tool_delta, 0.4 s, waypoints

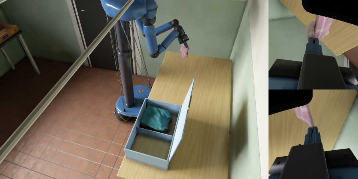R 451 1205 1813, 43 90 6, 89 -44 10, 2. L 435 1206 1940, 43 90 5, -89 44 -10, 2. Base. Camera 1469, -5 70 71, 100 7 0

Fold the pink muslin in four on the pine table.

R513540490493510481499 L489480480507489480498 B500500500
